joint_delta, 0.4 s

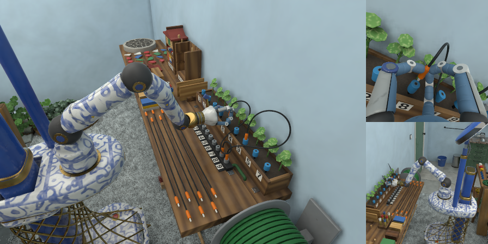R joints 16 51 21 108 -2 -65 73, 748 4 159, 100 0 -4, 0 -100 2, 6, tips 0 -13 131, 8 8 132, -3 8 132. Torso joints 519. Base. Camera 278 -726 750, 24 76 -61, 95 -32 -3

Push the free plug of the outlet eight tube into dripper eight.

R503521501501486461512515t500524481i472481466m523481468 B500500500
